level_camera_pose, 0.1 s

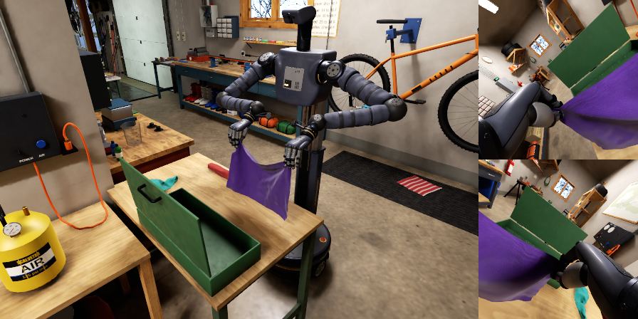R -26 594 1285, -23 93 -28, -67 -36 -65, 0, tips 18 41 124, 21 51 126, 7 47 125, -12 47 122, -28 49 109. L 190 578 1048, -24 92 -30, 71 38 59, 0, tips 15 -43 124, 23 -53 126, 3 -48 125, -13 -47 122, -28 -49 110. Base. Camera 926, -1 46 89, 100 2 0
R494649571477593472433464435000t500500500i500500500m500500500r500500500l500500500 L547645512476592470571538559000t500500500i500500500m500500500r500500500l500500500 B500500500

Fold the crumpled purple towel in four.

R493647571474593474434463435000t502531484i498480491m497491495l500501500 L548647512476592470571537560000t504471484i496522489m501506497
